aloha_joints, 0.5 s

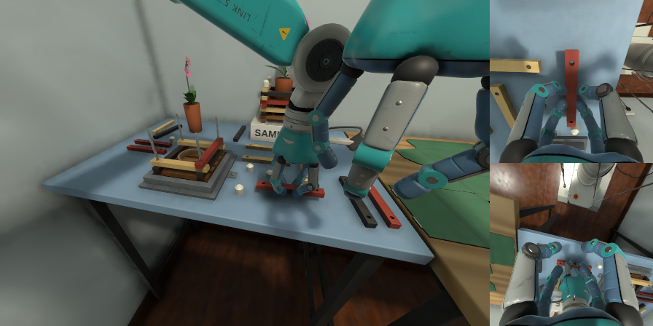R joints 110 38 -94 125 101 -66 44, 301 -59 164, 1 0 -100, 50 86 1, 44, tips 0 -28 123, 28 0 123, 0 29 123, -28 0 123. L joints 96 15 -102 81 -81 62 -52, 426 -15 29, 1 1 -100, -69 -72 -1, 20, tips 0 17 122, 17 0 121, 0 -17 122, -17 0 122. Torso joints 433. Base. Head 12 33. Camera 164 19 246, 82 18 -54, 22 -98 0
[1.676, 0.267, -1.788, 1.412, -1.418, 1.077, -0.915, 0.16, 0.000, 0.017, 0.122, 0.017, 0.000, 0.121, 0.000, -0.017, 0.122, -0.017, 0.000, 0.122, 1.920, 0.663, -1.638, 2.174, 1.767, -1.148, 0.774, 0.35, 0.000, -0.028, 0.123, 0.028, 0.000, 0.123, 0.000, 0.029, 0.123, -0.028, 0.000, 0.123, 0.433, 0.000, 0.000, 0.000, 0.218, 0.575]

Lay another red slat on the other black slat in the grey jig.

[1.797, 0.542, -1.749, 1.635, -1.318, 1.143, -0.569, 0.05, 0.000, 0.004, 0.116, -0.002, 0.000, 0.111, 0.000, 0.002, 0.111, 0.002, 0.000, 0.111, 1.920, 0.662, -1.638, 2.174, 1.767, -1.148, 0.774, 0.35, 0.000, -0.028, 0.123, 0.029, 0.000, 0.123, 0.000, 0.029, 0.123, -0.029, 0.000, 0.123, 0.433, 0.000, 0.000, 0.000, 0.216, 0.575]
